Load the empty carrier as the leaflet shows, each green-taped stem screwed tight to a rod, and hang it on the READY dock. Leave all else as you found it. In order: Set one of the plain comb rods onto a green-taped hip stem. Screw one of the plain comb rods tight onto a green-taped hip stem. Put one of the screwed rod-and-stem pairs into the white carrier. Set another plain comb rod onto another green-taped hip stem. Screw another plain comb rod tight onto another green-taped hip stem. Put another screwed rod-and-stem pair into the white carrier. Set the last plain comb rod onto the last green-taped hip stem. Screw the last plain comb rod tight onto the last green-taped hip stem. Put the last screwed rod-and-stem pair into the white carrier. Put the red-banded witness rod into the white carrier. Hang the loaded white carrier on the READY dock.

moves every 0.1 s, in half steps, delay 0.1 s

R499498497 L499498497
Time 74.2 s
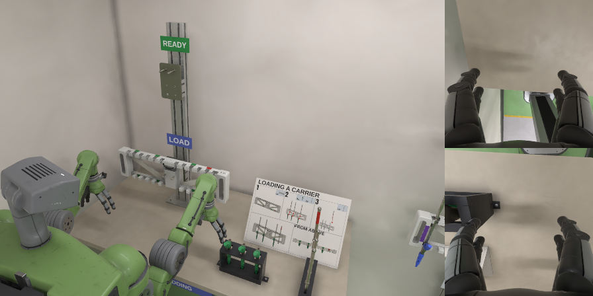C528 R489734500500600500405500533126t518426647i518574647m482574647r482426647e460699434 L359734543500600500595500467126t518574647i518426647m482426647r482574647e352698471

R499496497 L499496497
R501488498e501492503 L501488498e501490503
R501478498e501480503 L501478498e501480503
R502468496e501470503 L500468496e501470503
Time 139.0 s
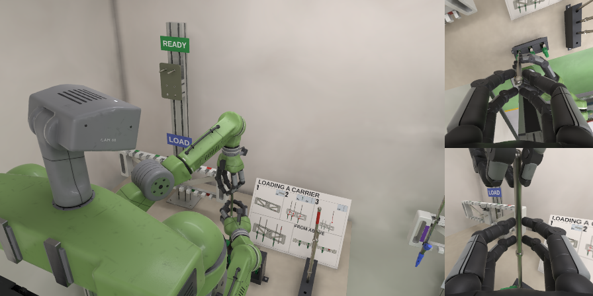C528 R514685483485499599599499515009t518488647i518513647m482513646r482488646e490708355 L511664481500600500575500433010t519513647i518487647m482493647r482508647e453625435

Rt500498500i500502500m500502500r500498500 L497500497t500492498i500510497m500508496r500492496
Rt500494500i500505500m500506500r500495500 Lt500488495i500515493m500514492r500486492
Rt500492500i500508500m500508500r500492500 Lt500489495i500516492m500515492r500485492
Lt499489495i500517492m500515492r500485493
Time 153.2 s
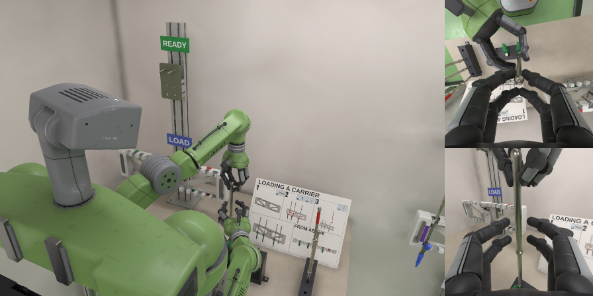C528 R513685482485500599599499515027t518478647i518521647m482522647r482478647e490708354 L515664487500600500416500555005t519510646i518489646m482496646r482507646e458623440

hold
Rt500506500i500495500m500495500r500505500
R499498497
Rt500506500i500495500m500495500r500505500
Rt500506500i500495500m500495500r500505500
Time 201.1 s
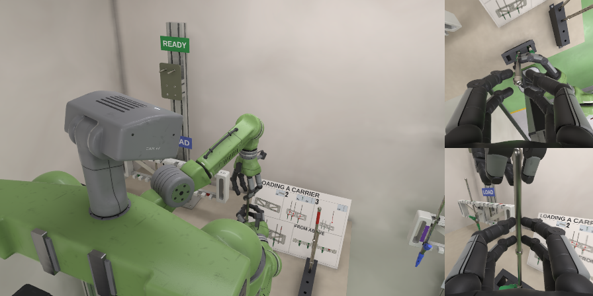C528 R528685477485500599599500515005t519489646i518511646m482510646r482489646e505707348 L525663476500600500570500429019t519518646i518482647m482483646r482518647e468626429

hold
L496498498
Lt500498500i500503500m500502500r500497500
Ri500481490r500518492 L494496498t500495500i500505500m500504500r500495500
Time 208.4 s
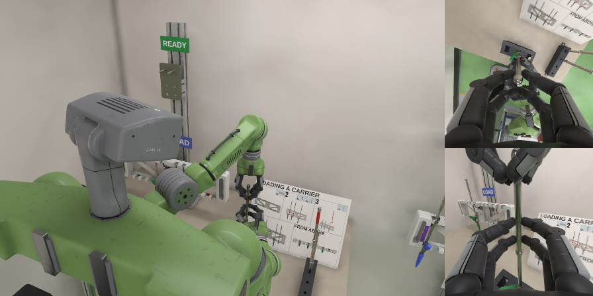C528 R528685478485500599599500515005t518489646i518511646m482510647r482489646e506708349 L528663474500600500600500493009t519511646i518486646m482492646r482506646e471629430

Lt500506500i500494500m500493500r500507500
Lm500492500r500510500
Li500497500m500493500r500509500
Li500500501
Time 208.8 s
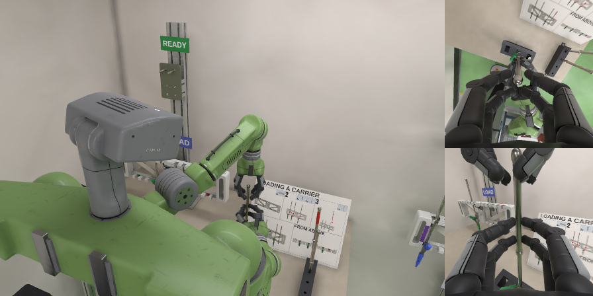C528 R528685478485500599599500515005t519489646i518510646m482510647r482489646e505708349 L528663474500600500600500493020t519517646i518481646m482485646r482515646e471629430

Li500502501m500498501
hold
L497498497500496500500
L501498498500470500500
L506498500500438500500
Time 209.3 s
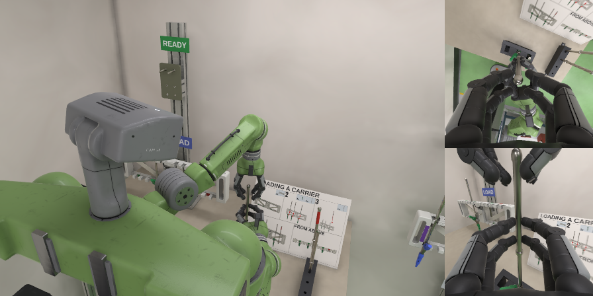C528 R528685478485500599599500515005t519489646i518510646m482510647r482489646e505708349 L528663474500600500600500496019t519517646i518482647m482482647r482517646e471628430

L510500502500410500500
L511500505500394500500e512488507
L512498507500388500500e515496511
L509498510500386500500e512498512
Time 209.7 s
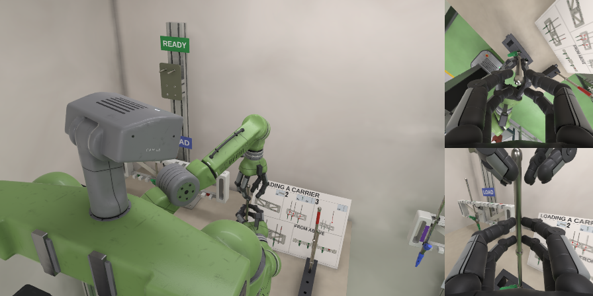C528 R528685478485500599599500515005t519489646i518510646m482510647r482489646e505708349 L530663475500600500580501560019t519517646i518483647m482482647r482517646e473625431

L505498513501384498500e508496512
Re503504503 L502498516503386499500e506494511
L498498516502386501500e505494513
L494498515500384500500e504496512
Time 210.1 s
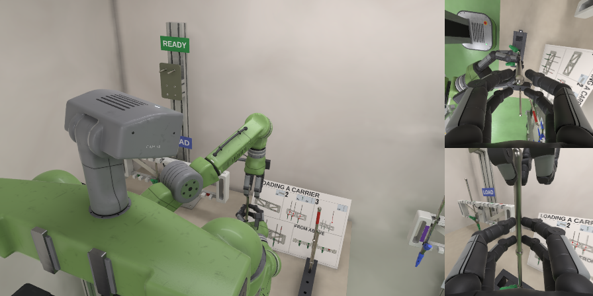C528 R528685478485500599599500515005t519489646i518510646m482510647r482489646e505708349 L532663478500600500519500598019t519517646i518483647m482482647r482517646e474624432

L491498516501384498500e497498512
L488500514500386500500e495502511
Re502506505 L485498511500386500500e494500508
L482498508500384500500e491500505
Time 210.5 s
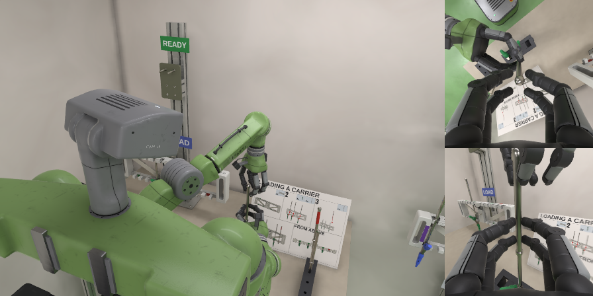C528 R528685478485500599599500515005t519489646i518510646m482510647r482489646e505707348 L531663482500600500439500579019t519517646i518483647m482482647r482517646e474623435

L479500504500386500500e490504502
Re501502503 L480496502500384500500e488506502
Re501498503 L479500498500384500500e489508500
Re501496503 L479498493500384500500e488508497
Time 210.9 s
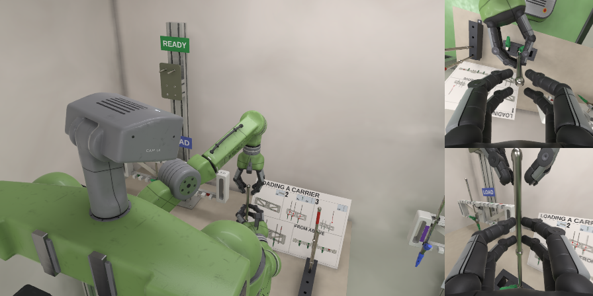C528 R528685478485500599599500515005t519489646i518510646m482510647r482489646e506709349 L528663483500600500400500506019t519517646i518483647m482482647r482517646e472624435

Re501496503 L480500490500386500500e489508495
L483498489500386500500e490506494
Re501500503 L485500485500384500500e492506492
Re501498503 L487500484500384500500e493506491
